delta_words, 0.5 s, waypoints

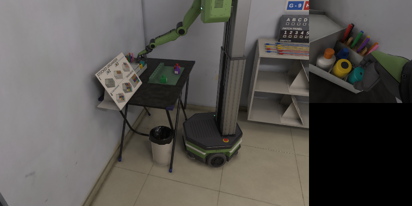R -166 864 2107, -6 100 5, -91 -8 41, 43, tips 16 18 124, 24 76 125, 6 75 125, -11 44 55. Base. Camera 1628, -3 53 85, 100 6 0

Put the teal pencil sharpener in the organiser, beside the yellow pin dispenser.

R down 1 open 7t500496500i500504500m500504500r500500500 B500500500
